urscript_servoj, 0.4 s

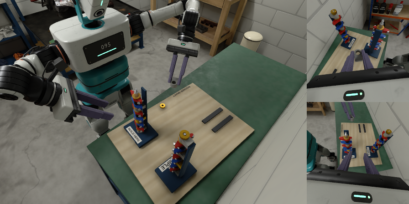R joints 112 63 -82 98 -52 81 -32, 460 -189 370, 17 64 -74, 97 -26 0, 47. L joints 121 62 -100 115 -64 58 -9, 467 129 311, 33 -58 -74, -88 -48 -1, 29. Torso joints 382. Base. Camera 832 -311 835, -49 43 -76, 66 76 1
servoj([1.9524, 1.1039, -1.4251, 1.7115, -0.9024, 1.4088, -0.5667]) # right
rq_move(162) # right
servoj([2.1141, 1.0775, -1.7540, 2.0047, -1.1135, 1.0088, -0.1587]) # left
rq_move(197) # left
set_torso([0.382])
set_base([0.000, 0.000, 0.0000])

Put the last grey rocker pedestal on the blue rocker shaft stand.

servoj([1.9535, 1.1014, -1.4242, 1.7089, -0.9007, 1.4115, -0.5673]) # right
servoj([2.0510, 0.7952, -1.6039, 1.7976, -0.8355, 1.1322, -0.4972]) # left
rq_move(254) # left
set_torso([0.381])
set_base([0.000, 0.000, -0.0002])
